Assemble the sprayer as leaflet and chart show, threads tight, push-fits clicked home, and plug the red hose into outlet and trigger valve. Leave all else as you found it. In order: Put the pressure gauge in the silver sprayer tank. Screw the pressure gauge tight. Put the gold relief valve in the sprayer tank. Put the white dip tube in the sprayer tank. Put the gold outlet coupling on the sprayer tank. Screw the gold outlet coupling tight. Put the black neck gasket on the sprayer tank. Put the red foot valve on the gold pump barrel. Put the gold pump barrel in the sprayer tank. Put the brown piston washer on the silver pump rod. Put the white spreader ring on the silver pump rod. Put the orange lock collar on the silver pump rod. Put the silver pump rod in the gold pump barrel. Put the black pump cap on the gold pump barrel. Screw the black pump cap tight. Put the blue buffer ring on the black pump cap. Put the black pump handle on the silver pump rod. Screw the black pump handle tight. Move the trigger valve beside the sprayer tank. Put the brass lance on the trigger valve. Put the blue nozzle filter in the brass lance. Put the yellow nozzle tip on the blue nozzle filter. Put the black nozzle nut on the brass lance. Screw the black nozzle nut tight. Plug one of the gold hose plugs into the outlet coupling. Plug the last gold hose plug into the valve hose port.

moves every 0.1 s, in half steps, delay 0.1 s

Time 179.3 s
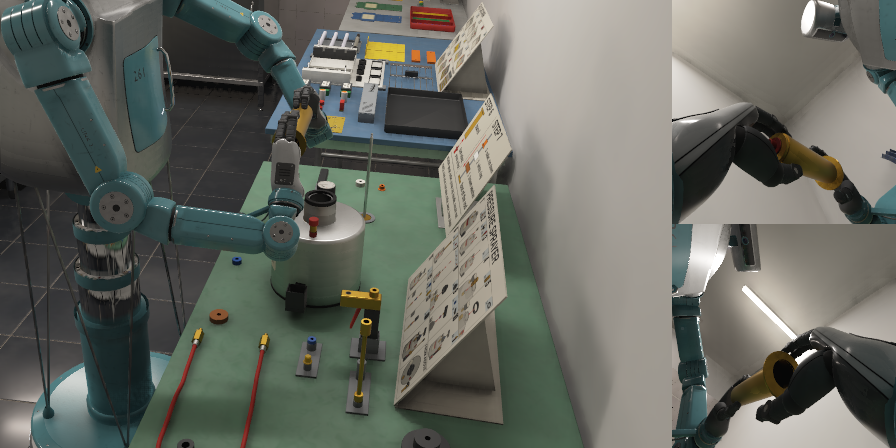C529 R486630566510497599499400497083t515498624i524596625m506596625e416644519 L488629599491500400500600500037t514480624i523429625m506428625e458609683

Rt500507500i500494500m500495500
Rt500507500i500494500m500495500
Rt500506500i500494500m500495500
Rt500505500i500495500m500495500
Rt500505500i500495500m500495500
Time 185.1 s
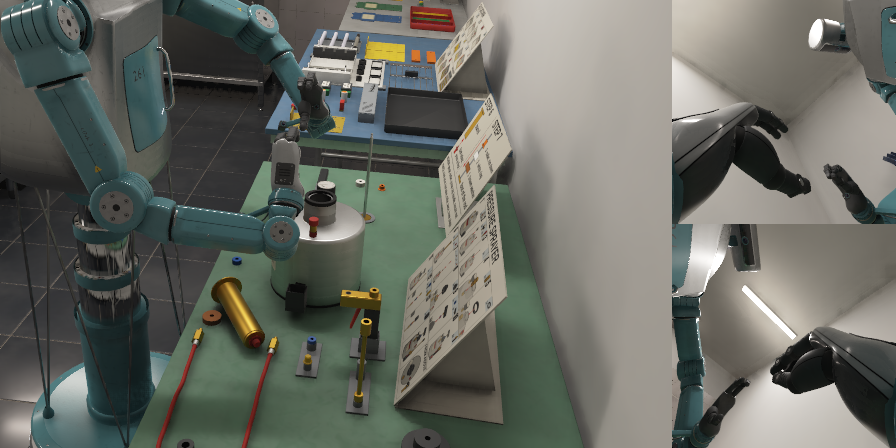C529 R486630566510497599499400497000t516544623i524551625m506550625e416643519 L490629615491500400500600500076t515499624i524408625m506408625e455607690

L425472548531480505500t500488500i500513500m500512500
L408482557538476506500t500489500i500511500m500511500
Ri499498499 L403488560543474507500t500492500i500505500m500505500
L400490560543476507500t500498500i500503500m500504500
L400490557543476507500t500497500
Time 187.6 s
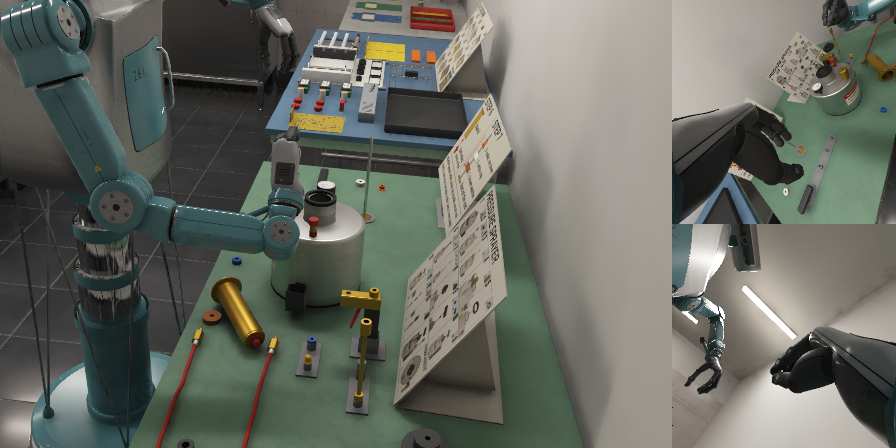C529 R486630566510497599499400497000t516543624i524551626m506550625e416643519 L470622670500600500419500558040t515481625i524426625m506426625e407522705

hold
hold
hold
B495501500
B482502500
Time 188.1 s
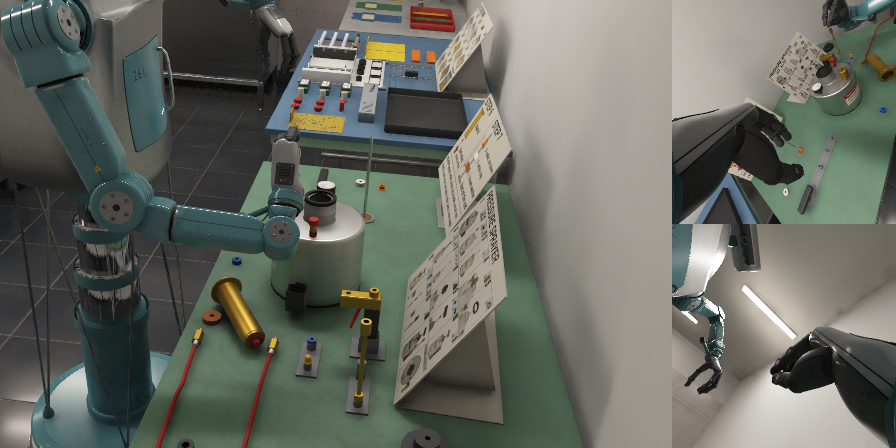C529 R486630566510497599499400497000t516543624i524551626m506550625e416643519 L470622670500600500419500558040t515481625i524426625m506426625e407522705

B468504500
B461505500
Ri500498499 B464505500
Rt500502499 B476503500
hold
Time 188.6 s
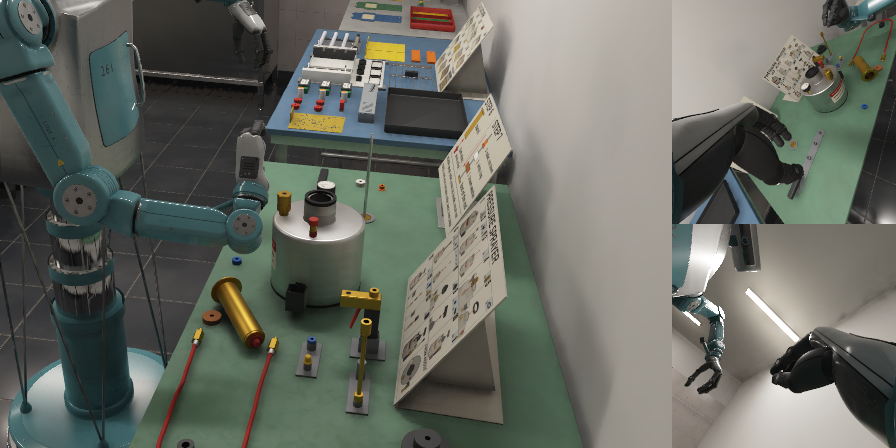C529 R468629570510497599499400497000t516543624i524551626m506550625e400643523 L452622674500600500419500558040t515481625i524426625m506426625e392522709

Ri499498499m500499499
hold
hold
Rm500499500
hold
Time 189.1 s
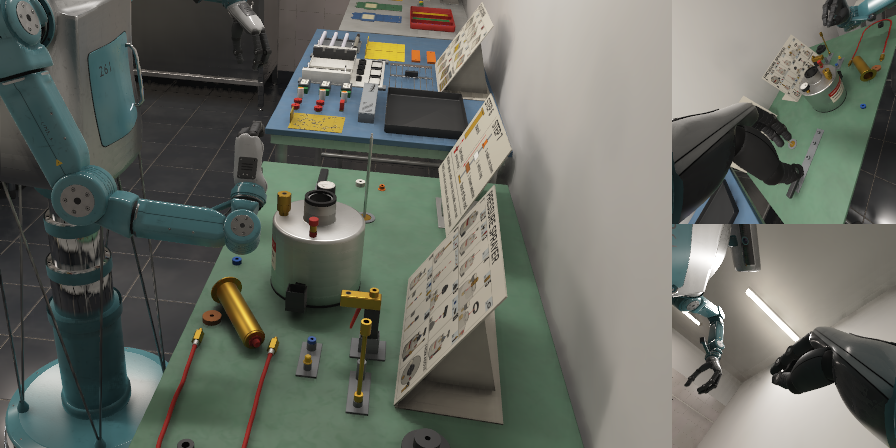C529 R468630570510497599499400497000t516543624i524551625m506550625e399643523 L453622674500600500419500558040t515481625i524426625m506426625e390522709

hold
hold
hold
hold
Re501496487
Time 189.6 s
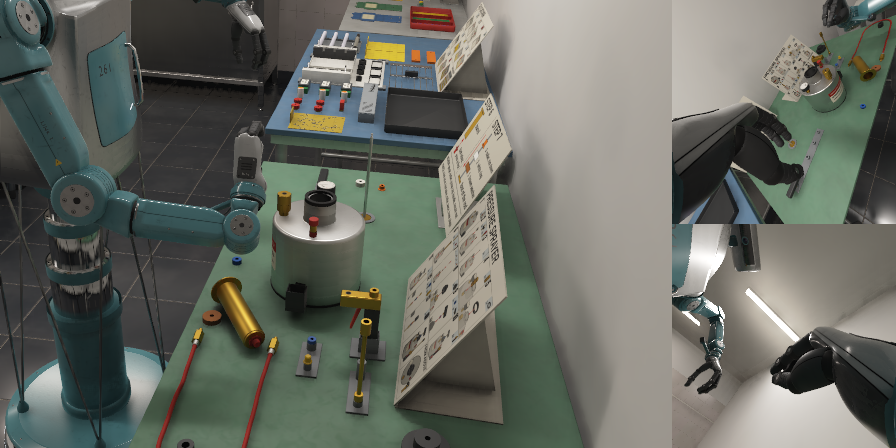C529 R468630570510497599499400497000t516543624i524551625m506550625e398643523 L453622674500600500419500558040t515481625i524426625m506426625e390522709

Re502492469
Re504488460
Re506486462
Re507484463
R497510497493506502500t499501500i499500500m501501500
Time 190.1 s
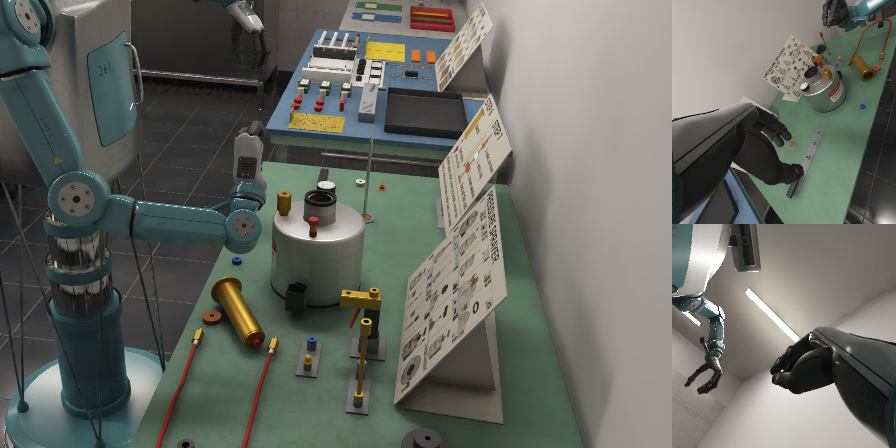C529 R468630570510497599499400497000t516543624i524551625m506550625e399641516 L453622674500600500419500558040t515481625i524426625m506426625e390522709

R487530493473522502500t499487502i502512502m501514502
R480550489458536504500t499470502i501528502m501530503e410522467
R477558487451542506500t500465500i501530500m500531500e397518469
R477558487449542504500t500473498i499525498e401506462
R478558488449542504500t500486498i498514498m499514498
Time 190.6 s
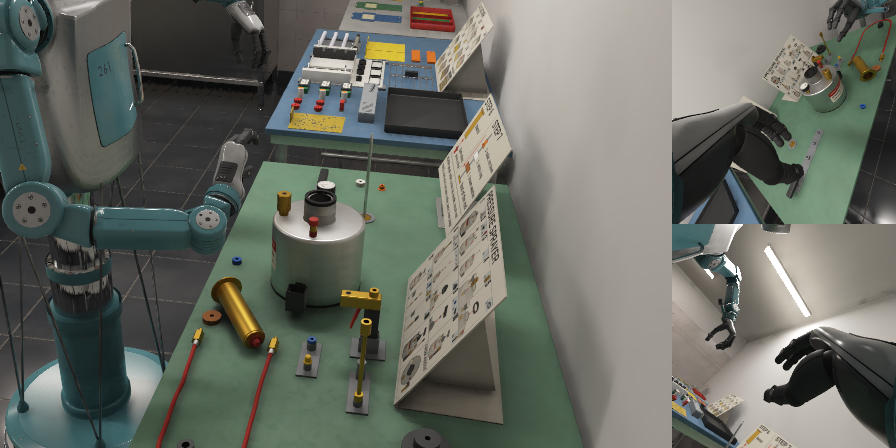C529 R465642568535528589506404528050t515514626i525579627m507579627e384643507 L453622674500600500419500558040t515481625i524426625m506426625e390522709

R480560489449542507500
R481560491449540510500
R484552493458536510500
R490534496473524508500e484468455
R494520497483514506500e504470460
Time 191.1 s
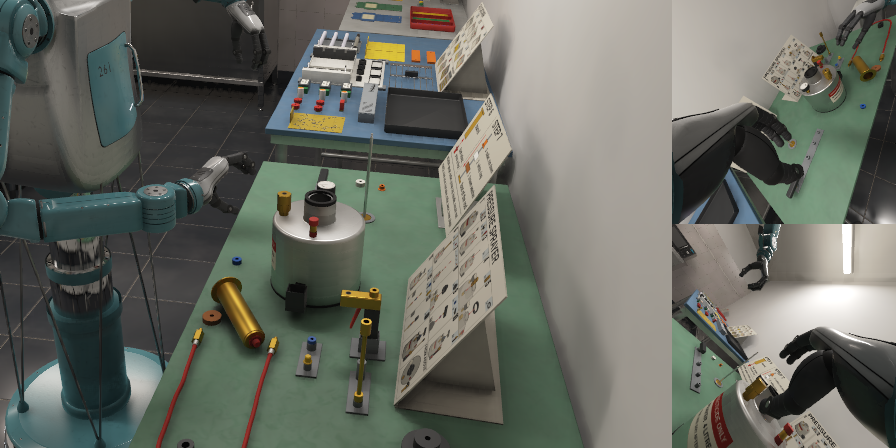C529 R461658564557563553527425560069t515505624i524589626m506589625e365638495 L453622674500600500419500558040t515481625i524426625m506426625e390522709

R497516497487510505500e510474466
R496516499489510503500
R496516499487510505500
R497512506490508505500
R497512506490508505500
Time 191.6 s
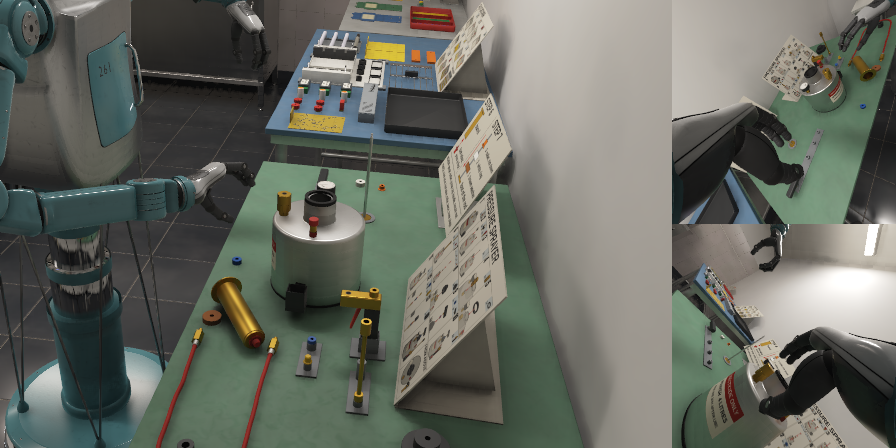C529 R460662563559571539536434566069t515505624i524589626m506589625e369630484 L453622674500600500419500558040t515481625i524426625m506426625e390522709

R494518497486514506500
R494530486479522511500
R490540490474524514500
R489546495469528518500
R487554496464534524500
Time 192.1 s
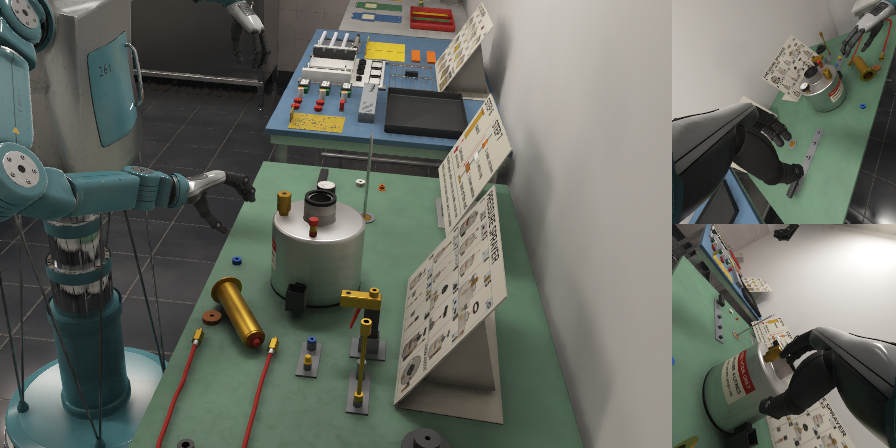C529 R458670561558580516553449568069t515505624i524589626m506589625e387616476 L453622674500600500419500558040t515481625i524426625m506426625e390522709

R487562496460538528500
R487566493457540528500
R490566496458540527500e508578579
R491568495463536525500e470594590
R490564493471530522500e466576580
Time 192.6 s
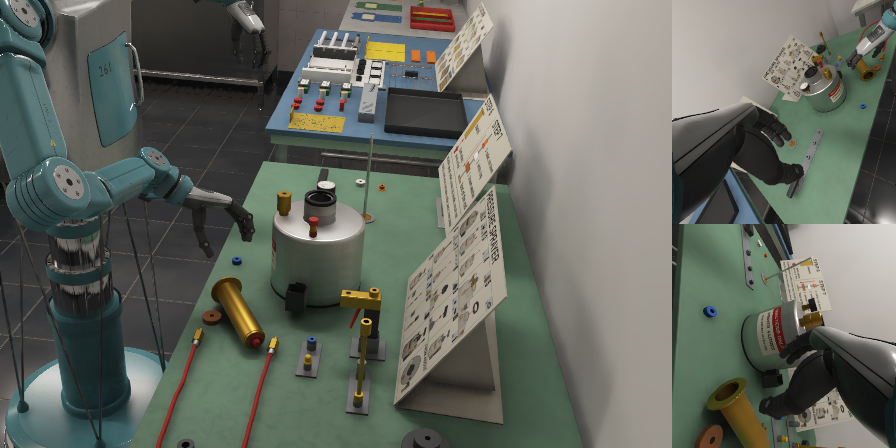C529 R455687558534588468582488556069t515505624i524589626m506589625e397627490 L453622674500600500419500558040t515481625i524426625m506426625e390522709

R494536495483518512500e483540547
R499512499e496514516
hold
hold
hold
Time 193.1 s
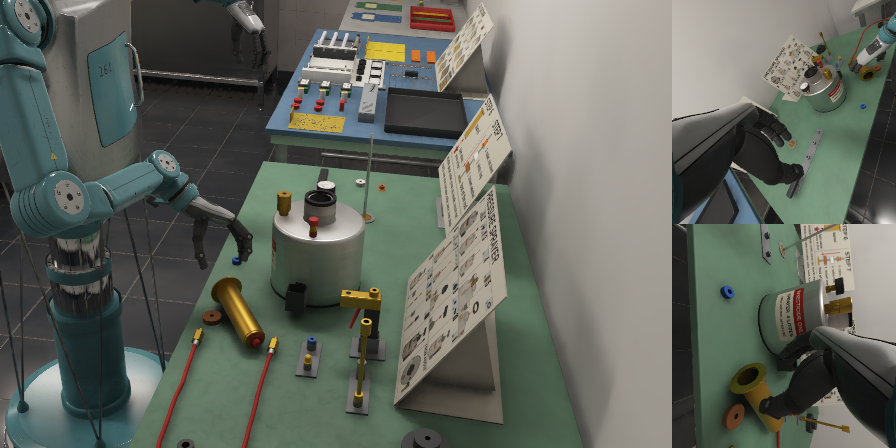C529 R453693557523586455588500547069t515505624i524589626m506589625e393637500 L453622674500600500419500558040t515481625i524426625m506426625e390522709

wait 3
R501500501
hold
hold
R487480488
R471462475
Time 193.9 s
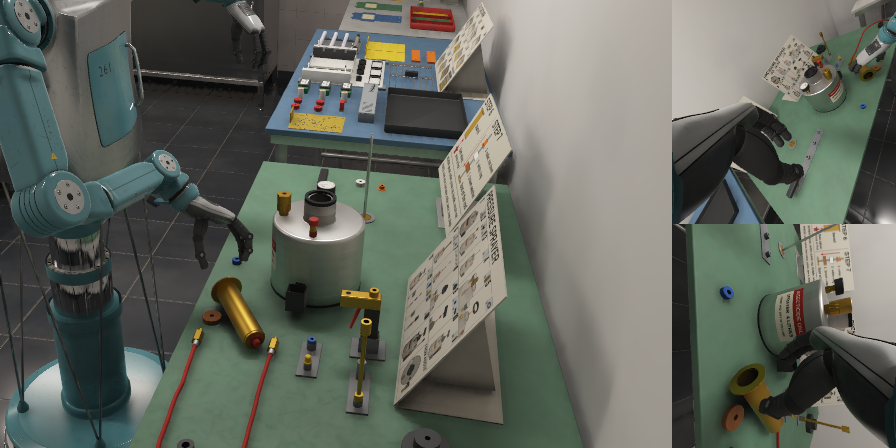C529 R453693557523586455588500547069t515505624i524589626m506589625e393637500 L453622674500600500419500558040t515481625i524426625m506426625e390522709

R462454470e469484463
R465456473e466488469
R481472482
hold
R500500500
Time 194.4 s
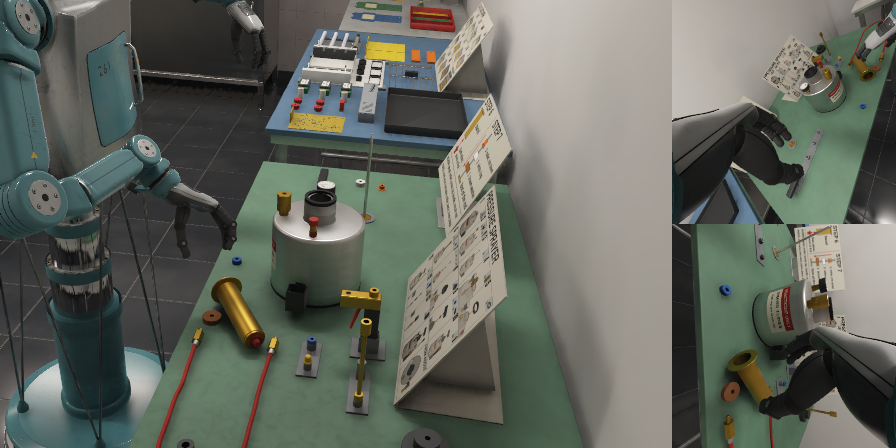C529 R446683550524586456588500547069t515505624i524589626m506589625e387633492 L453622674500600500419500558040t515481625i524426625m506426625e390522709

hold
hold
R503500500501500499500
R508498500503502494500
R516494501505506489500
R523492502509508484500
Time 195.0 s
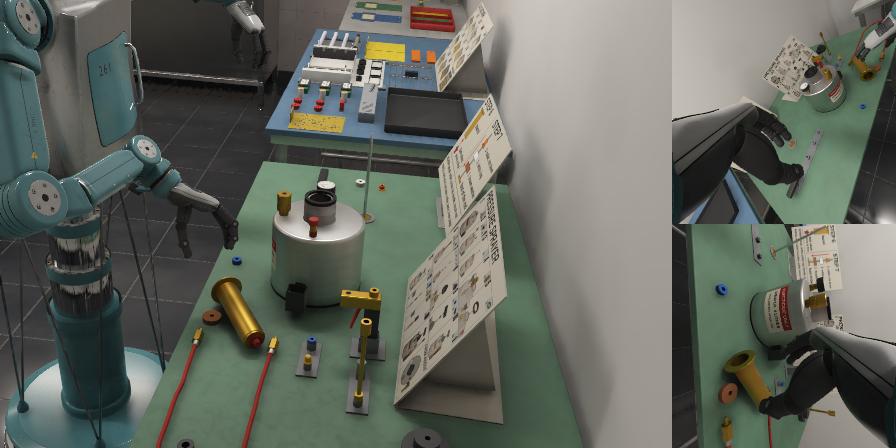C529 R447683551525586456589497546069t515505624i524589626m506589625e387633492 L453622674500600500419500558040t515481625i524426625m506426625e390522709

R531488502514510480500
R537482502516510474500
R543476504519510468500
R545474504522510465500e499502501
R547468506524508462500
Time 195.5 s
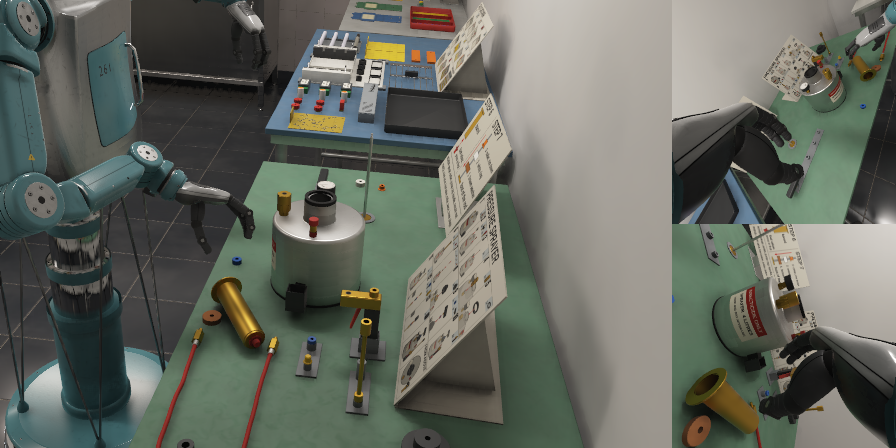C529 R457678552541584466589471535069t515505624i524589626m506589625e385635493 L453622674500600500419500558040t515481625i524426625m506426625e390522709

R547462508527504460500
R543458513528500458500
R537456519530494457500
R531456526530486457500
R521458536528478461500e490506505
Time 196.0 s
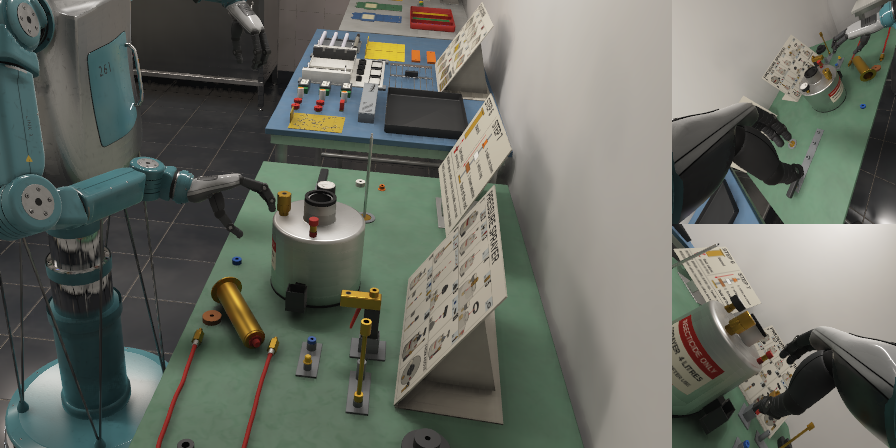C529 R470667556571569487570432522069t515505624i524589626m506589625e384636494 L453622674500600500419500558040t515481625i524426625m506426625e390522709

R509460549527468465500e489506506
R495468564523458472500e489506506
R480478580519450480500e493506507
R462492593512442490500e496506507
R445508602503434500500e499504507
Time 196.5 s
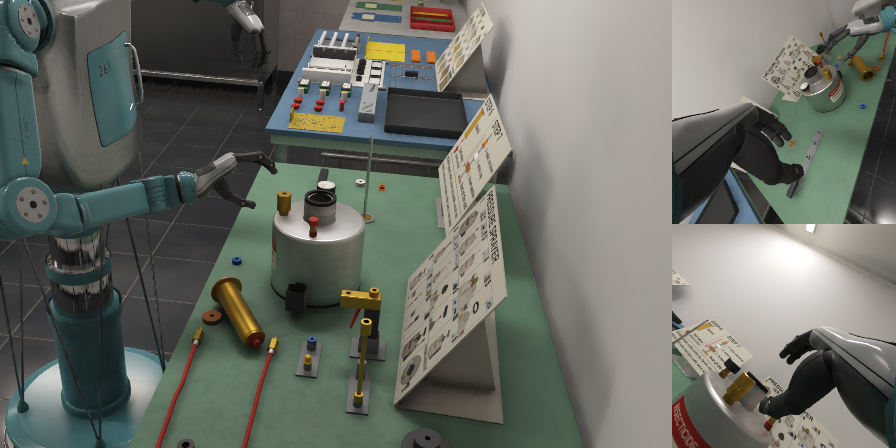C529 R469658575583548529543413525069t515505624i523589626m506589625e381637495 L453622674500600500419500558040t515481625i524426625m506426625e390522709

R430528601492430509500e503504506
R419548592479434519500e506504505
R420564573468442525500e509502505
R427574549460454528500
R440582523453468530500e513500507
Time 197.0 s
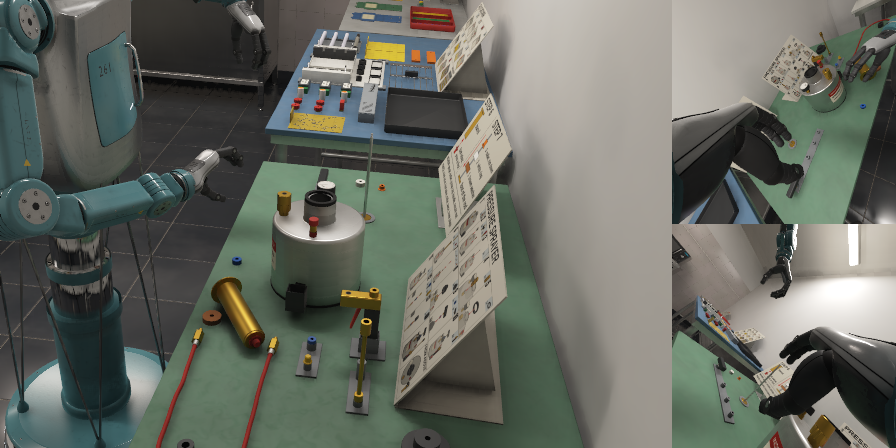C529 R448670599548566558531426559069t515505624i523589626m506589625e381639498 L453622674500600500419500558040t515481625i524426625m506426625e390522709

R455582499449480528500e514500505
R476578472446494526500e514500505
R492570456446508523500e511502505
R505558442447518516500e510502507
R516544433449528510500e507502507
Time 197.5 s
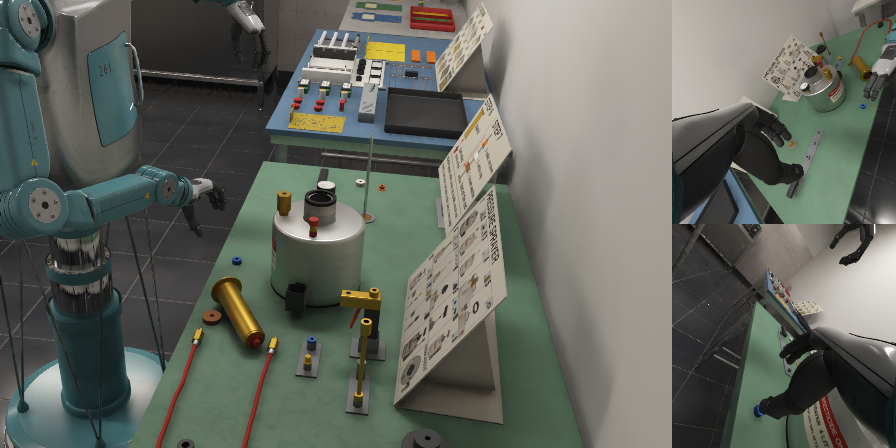C529 R440692593525595521539470587069t515505624i523589626m506589625e384640500 L453622674500600500419500558040t515481625i524426625m506426625e390522709

R526530428455534504500e509502508
R532516428460538498500e509502508
R533504430466542495500e506502508
R530494433471542492500e506502508
R528488438476540488500e504502507
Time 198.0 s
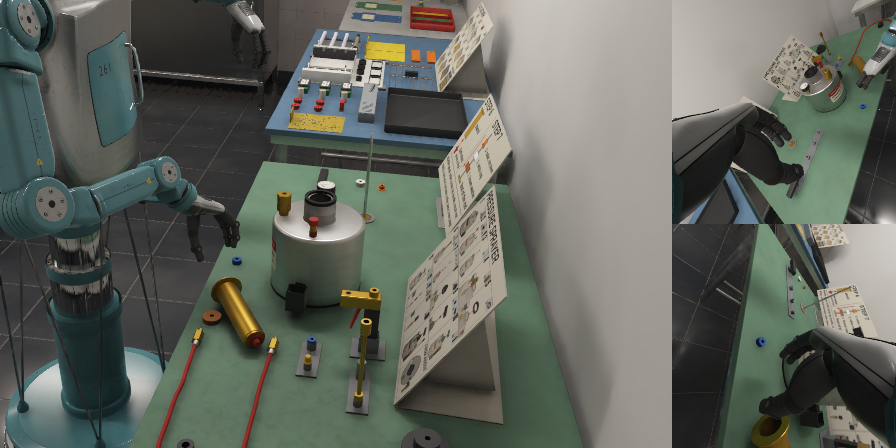C529 R447698572523595477568501574069t515505624i523589626m506589625e386640502 L453622674500600500419500558040t515481625i524426625m506426625e390522709

R525484447480536486500e504504507
R520482456484530488500e503502506
R516482463488526489500e503502506
R512484473491522489500e502502504
R508488480494516492500e503502503
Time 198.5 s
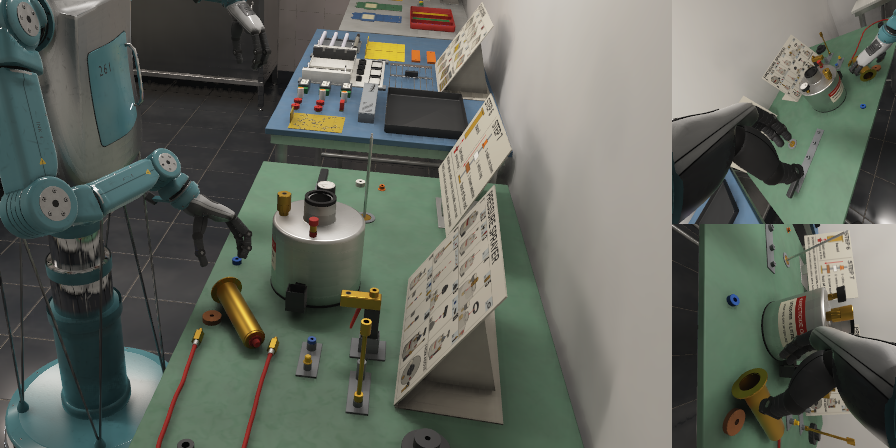C529 R453693558523587457586502550069t515505624i523589626m506589625e387640503 L453622674500600500419500558040t515481625i524426625m506426625e390522709

R505492489496508496500
hold
hold
R500500500
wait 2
R499508499501502499500
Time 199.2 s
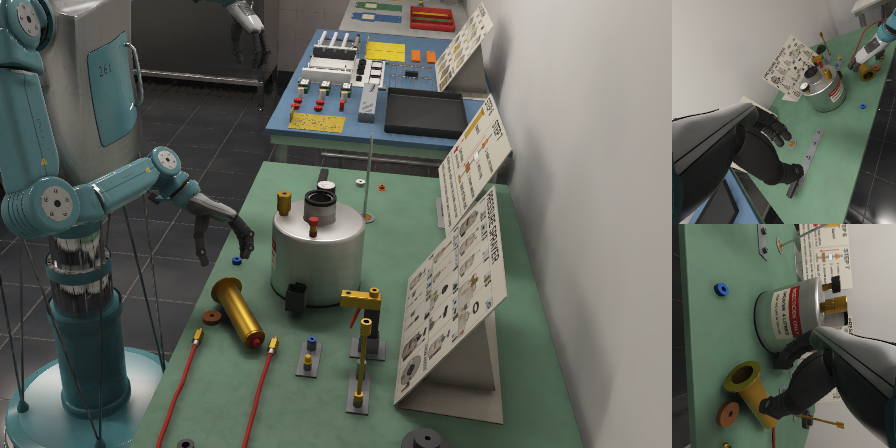C529 R454691556523585453589500545069t515505624i523589626m506589625e387640503 L453622674500600500419500558040t515481625i524426625m506426625e390522709

R499516499
R499514501
hold
R500502500
hold
R500502497
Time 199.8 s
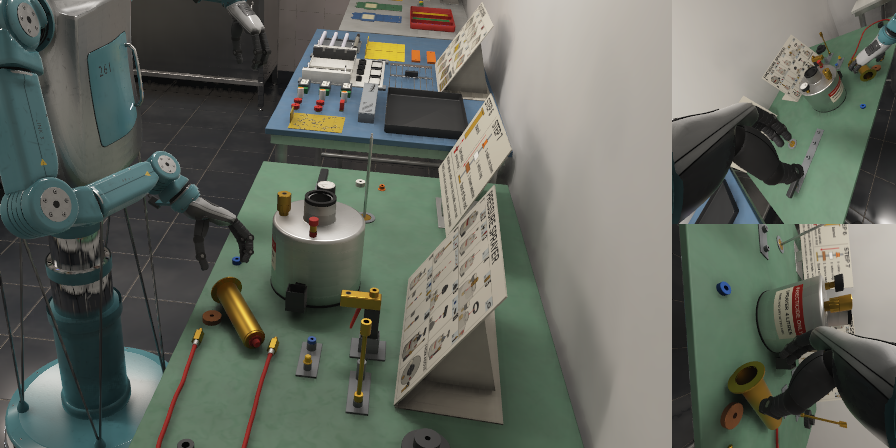C529 R454694556523586454589500545069t515505624i523589626m506589625e386641504 L453622674500600500419500558040t515481625i524426625m506426625e390522709

R504518493
R509540484
R511548483499500499500
R511544483
R508536486
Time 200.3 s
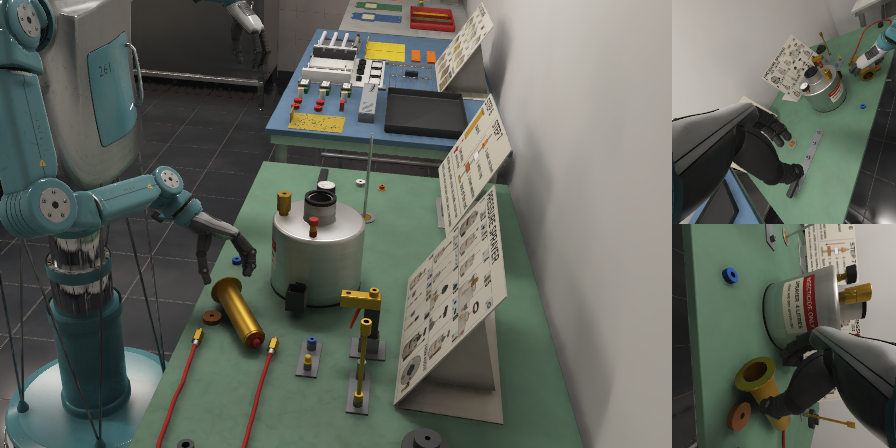C529 R456702553524585453590500545069t515505624i523589626m506589625e386641504 L453622674500600500419500558040t515481625i524426625m506426625e390522709

R507530484
R507530487
R507528487
R504518493
hold
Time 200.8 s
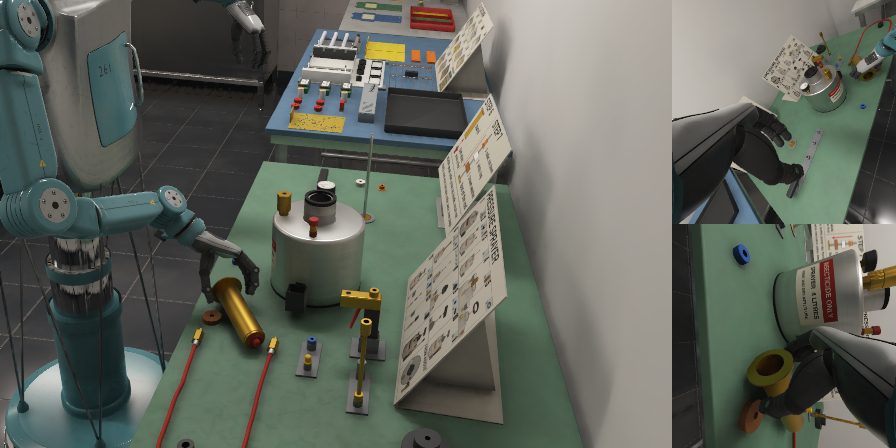C529 R457710549524585453589500545069t515505624i523589626m506589625e385642505 L453622674500600500419500558040t515481625i524426625m506426625e390522709

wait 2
Rt500507500i500496500m500496500
Rm500495500
Rt500507500i500496500m500495500
Rt500505500i500496500m500495500
Rt500504500i500495500m500495500
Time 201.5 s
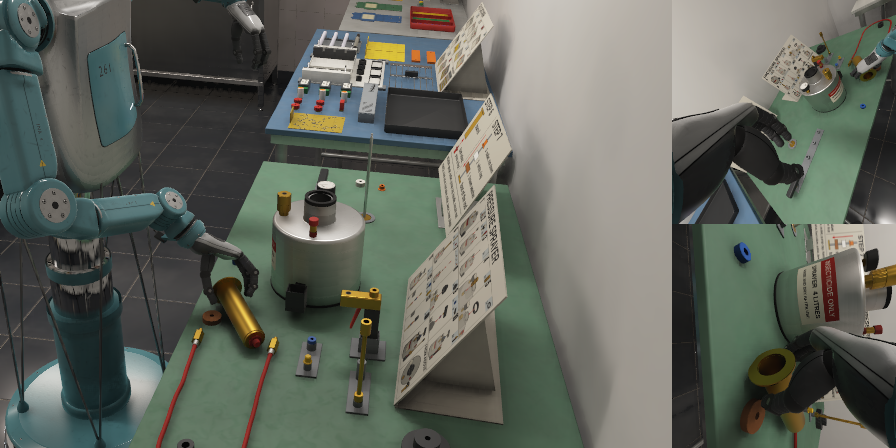C529 R458710549524585453589499545059t515511624i523585626m506585626e385642505 L453622674500600500419500558040t515481625i524426625m506426625e390522709

Rt500504500m500495500
Rt500504500i500495500m500495500
Rt500504500i500495500m500495500
Rt500503500i500495500m500495500
Rt500503500i500495500m501495500
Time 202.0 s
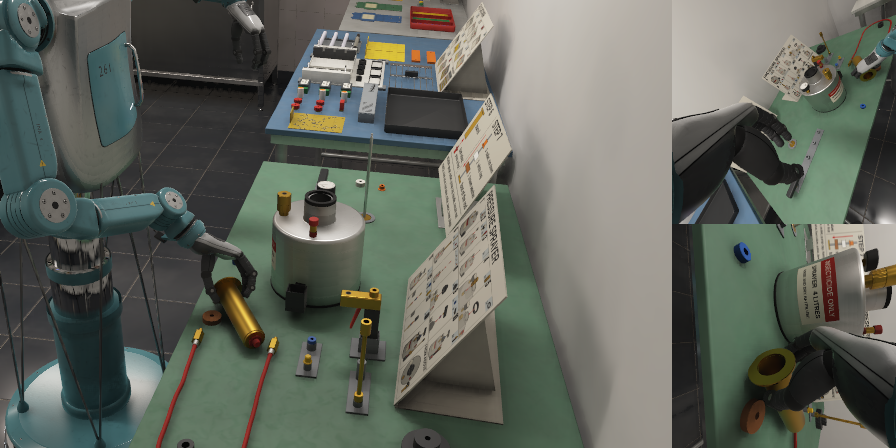C529 R458710549524585453589499545046t515517624i523578626m506577626e385642505 L453622674500600500419500558040t515481625i524426625m506426625e390522709

Rt500503500i500495500m501495500
Rt500501500i500499500m500498499
Rt501512498i500494499m499494498
Rt502524495i499490498m499490497
Rt502529492i499487497m500487496
hold
Rt503529492i499485496m500485495
hold
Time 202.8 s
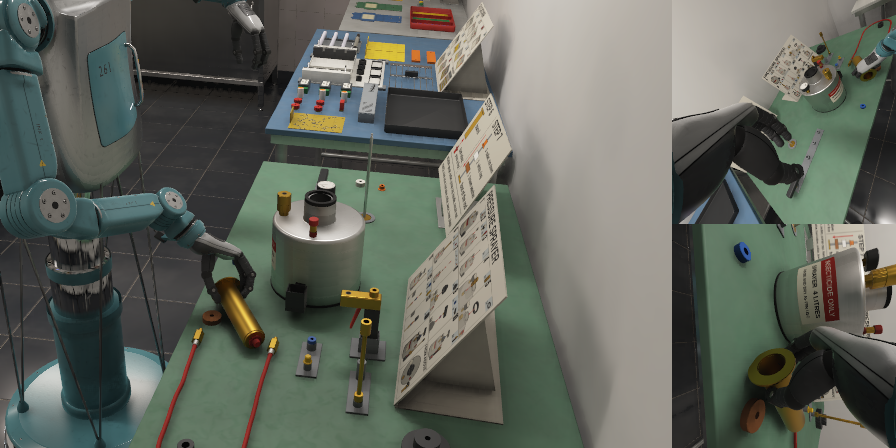C529 R457710549524585453589500545038t515520624i524573625m507573625e385642505 L453622674500600500419500558040t515481625i524426625m506426625e390522709

hold
R501476496517500508500i498486497e508480469
R504452493533500517500
R507442487539500520500
R507444487542498520500
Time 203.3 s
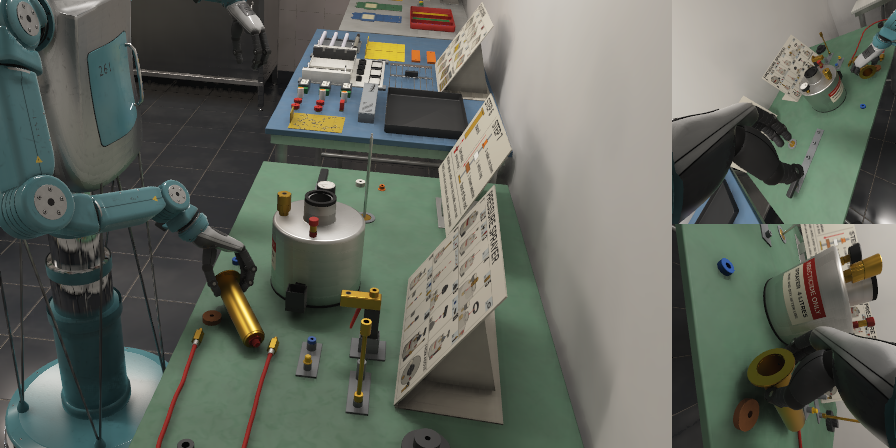C529 R458704549517593467590500544038t515520624i524573625m507572625e387638499 L453622674500600500419500558040t515481625i524426625m506426625e390522709

R507446487542500520500
R508450486542500520500
R509452484542500520500
R509454481542500520500
R509454481542500520500
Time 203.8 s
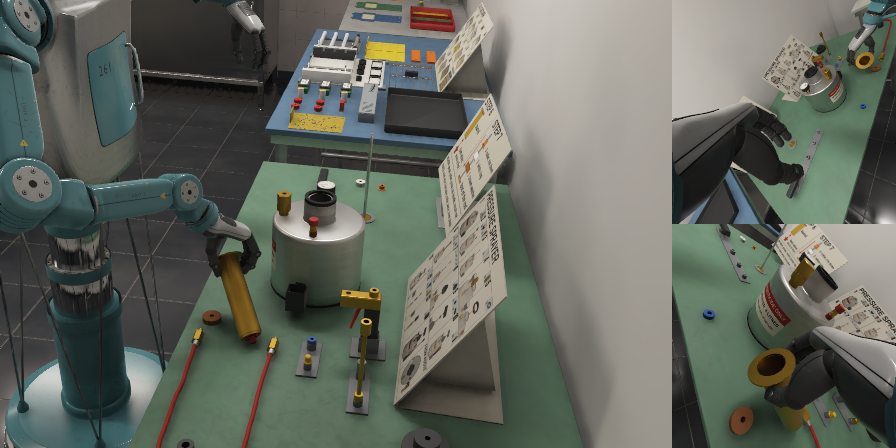C529 R459691546498600504589500545038t515520624i524573625m507572625e389625484 L453622674500600500419500558040t515481625i524426625m506426625e390522709

R509456481540500521500
R511458480540500521500
R512462478542500520500
R512468478540500519500
R512470478539502520500
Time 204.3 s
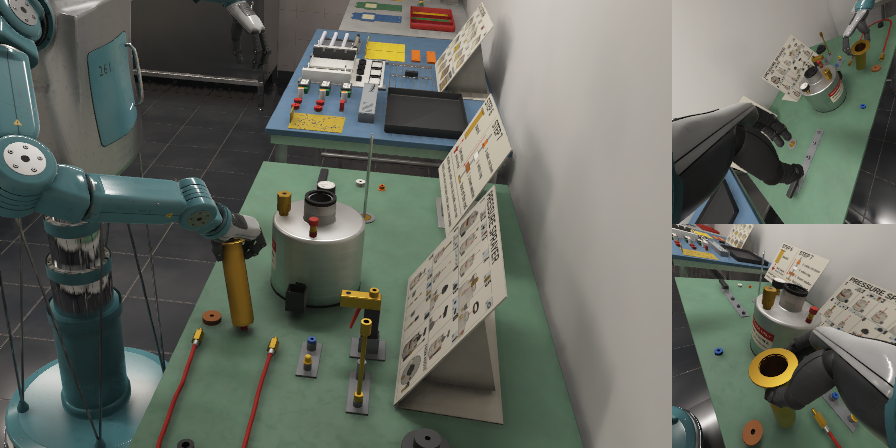C529 R461680542480590540589500545038t515520624i524573625m507572625e392614476 L453622674500600500419500558040t515481625i524426625m506426625e390522709

R511474480540500521500
R511480480542500520500
R511484480542500520500
R509488481540500519500
R505492489524500512500
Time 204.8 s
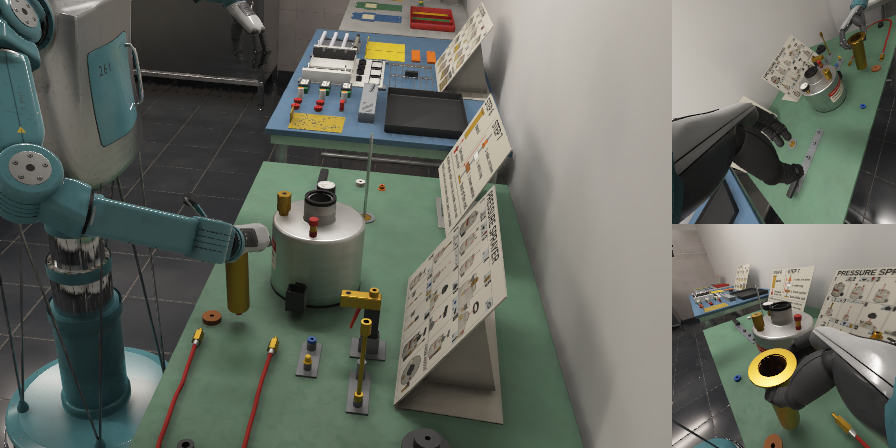C529 R463674538465564569589500545038t515520624i524573625m507572625e393618480 L453622674500600500419500558040t515481625i524426625m506426625e390522709

hold
hold
R500498500500500500500t504530491m499487496
R500498500
R500492500
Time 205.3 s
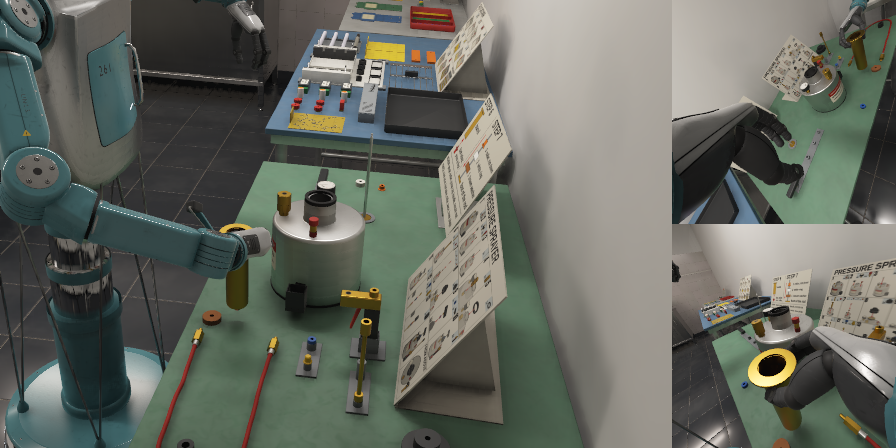C529 R464673537463558573589500545038t515520624i524573625m506572625e395620483 L453622674500600500419500558040t515481625i524426625m506426625e390522709

R500460500
R500422500
R500402500e487452461
R500402500e490450464
R500402500
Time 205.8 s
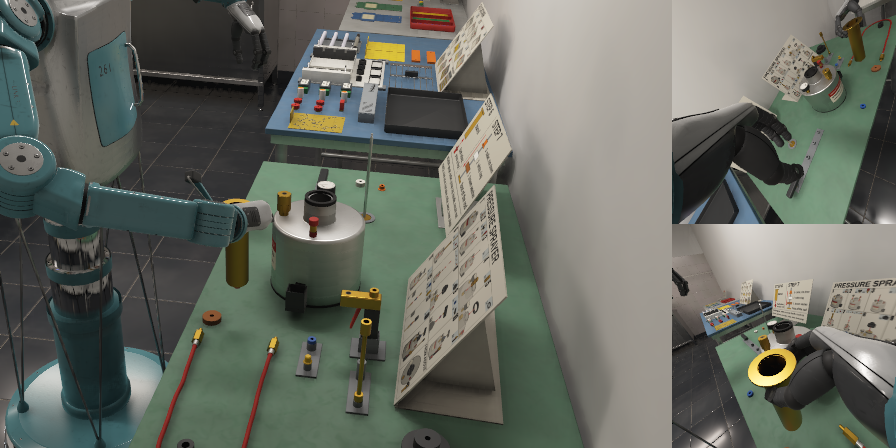C529 R463657537463558573589500545038t515520624i524573625m506572625e393614477 L453622674500600500419500558040t515481625i524426625m506426625e390522709

R500402500
R501404501
R506410505500502500500
R519428521500504500500
R535446536500508500500
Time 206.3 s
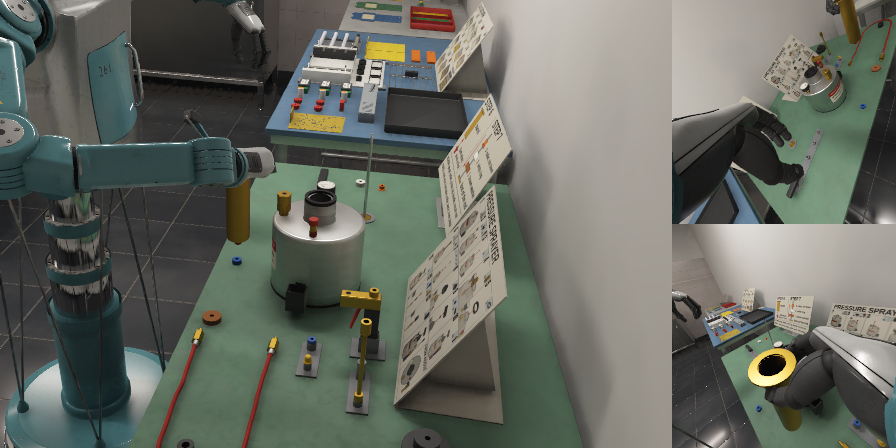C529 R465632538464558573590500544038t515520624i524573625m506572625e392603471 L453622674500600500419500558040t515481625i524426625m506426625e390522709

R550466552500510500500
R560480562499514501500e553500525
R566486567499516501500e558500532
R566486567499516499500e559500536
R566488567499514499500e559500539
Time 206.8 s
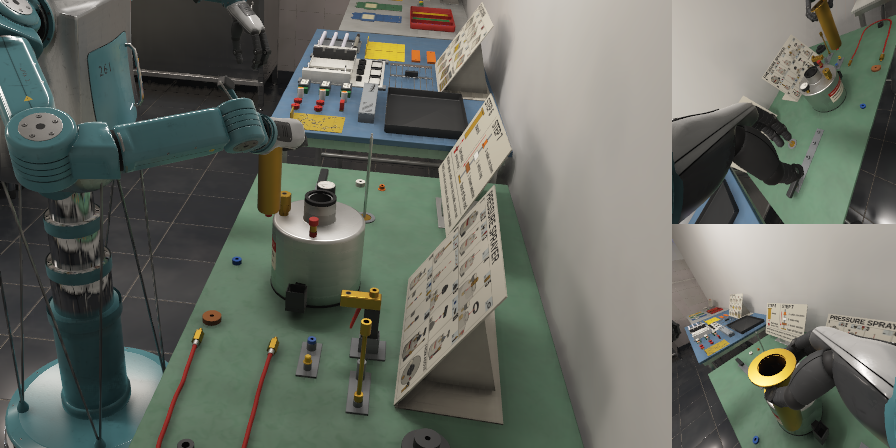C529 R479625554472559576594502534038t515520624i524573625m506572625e404602476 L453622674500600500419500558040t515481625i524426625m506426625e390522709

R566488567497516500500
R566486567497516500500
R563488567499516499500
R558498560499514499500
R550506549497512500500
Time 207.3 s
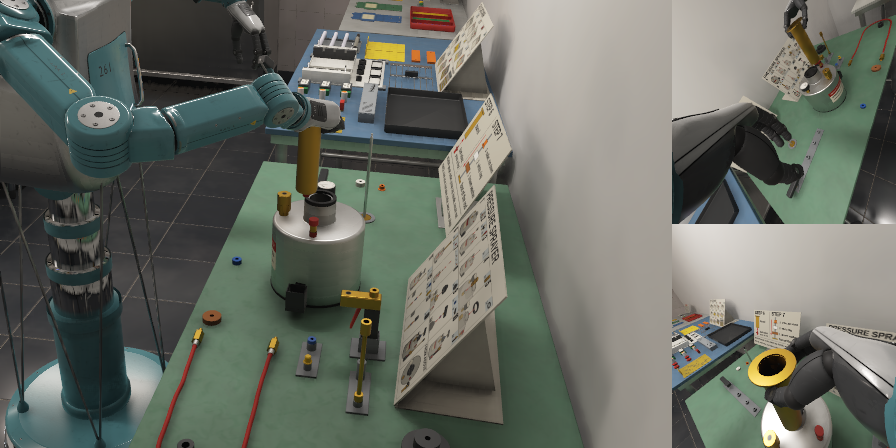C529 R497623572482560578598502521038t515520624i524573625m506572625e420601489 L453622674500600500419500558040t515481625i524426625m506426625e390522709

R529508530497508500500
hold
hold
hold
R501508499501500499500
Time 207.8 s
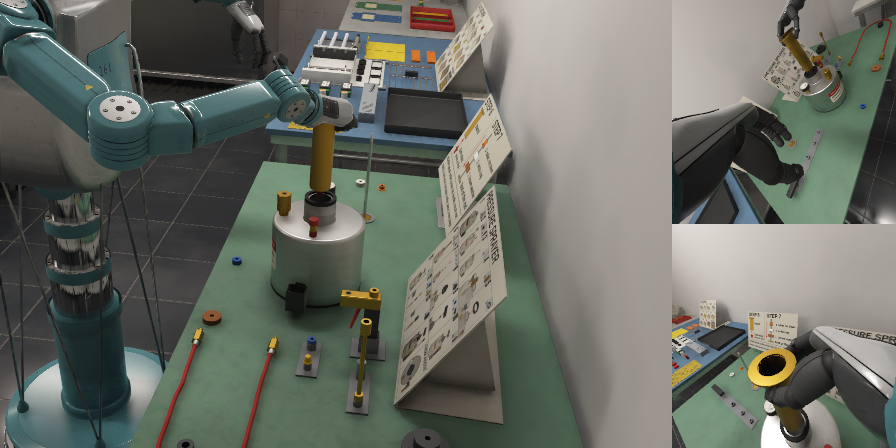C529 R502624577485561578599503517038t515520624i524573625m506572625e425601495 L453622674500600500419500558040t515481625i524426625m506426625e390522709

R501516499
R501520499
R501520499501500499500
R500520497
R499518499
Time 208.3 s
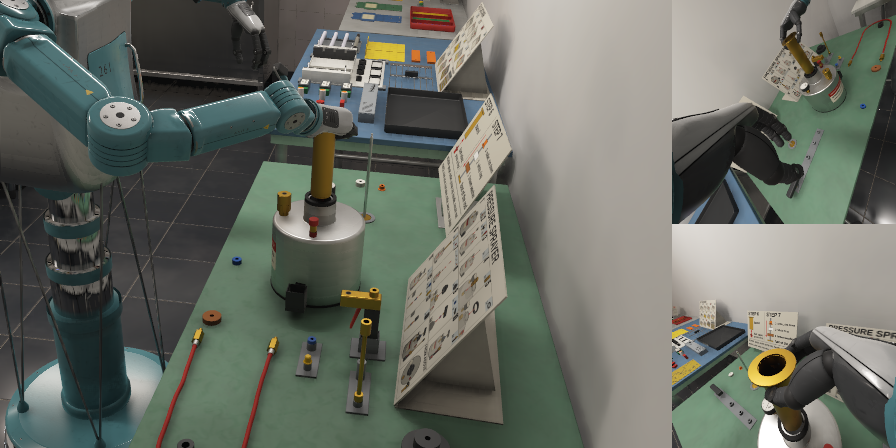C529 R502629577486560578599501517038t515520624i524573625m506572625e424604496 L453622674500600500419500558040t515481625i524426625m506426625e390522709

R500510500
hold
hold
hold
hold
hold
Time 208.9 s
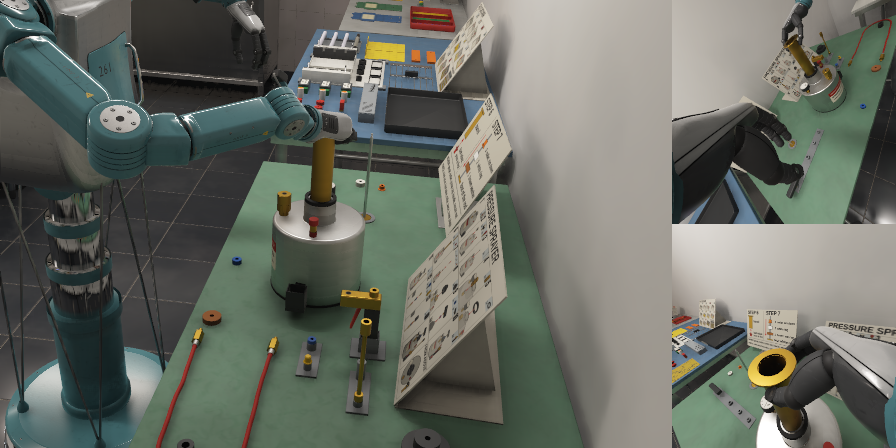C529 R502631577486560578599501517038t515520624i524573625m506572625e424605496 L453622674500600500419500558040t515481625i524426625m506426625e390522709

R500498497
hold
hold
hold
hold
R500502500
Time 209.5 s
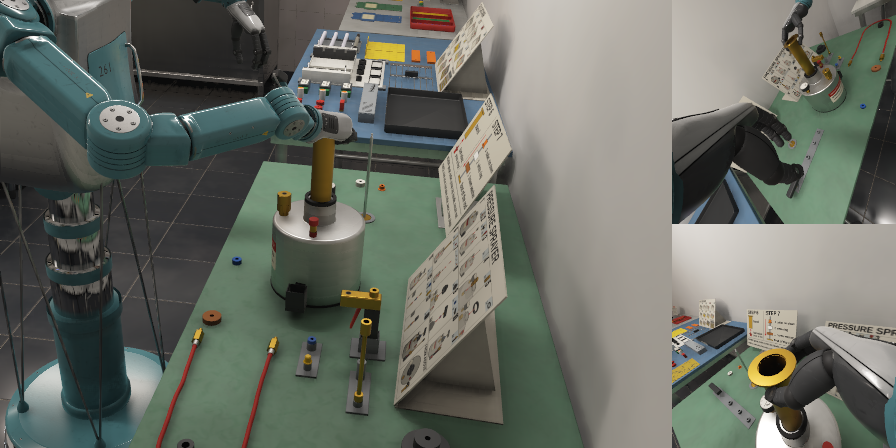C529 R502631577486560578599501517038t515520624i524573625m506572625e424605496 L453622674500600500419500558040t515481625i524426625m506426625e390522709

R499506499
R500508500
R500510500
R500514500
R499516499
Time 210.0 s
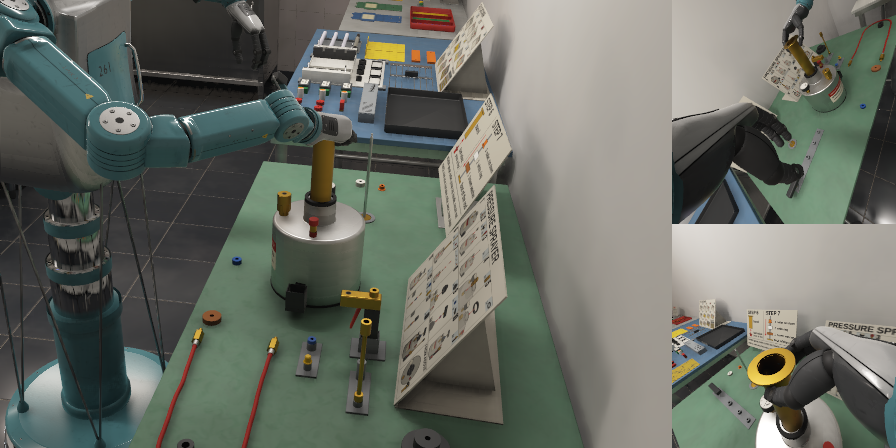C529 R502632577486560579599501517038t516520624i524573625m506572625e424606496 L453622674500600500419500558040t515481625i524426625m506426625e390522709

hold
hold
R500514497
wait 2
R497506497
R497500497i498485496m499488497
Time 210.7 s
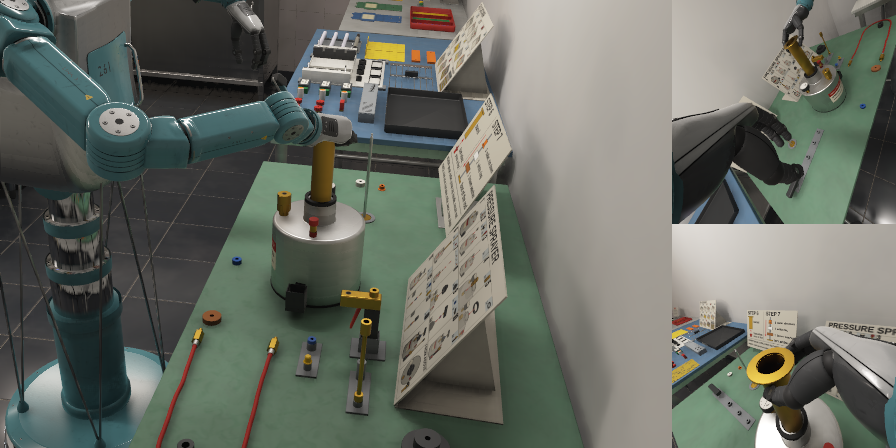C529 R502632577486560579599500517038t518520624i524573625m506572625e424606497 L453622674500600500419500558040t515481625i524426625m506426625e390522709

R500494497
R500488500e504486496
hold
R500492500
hold
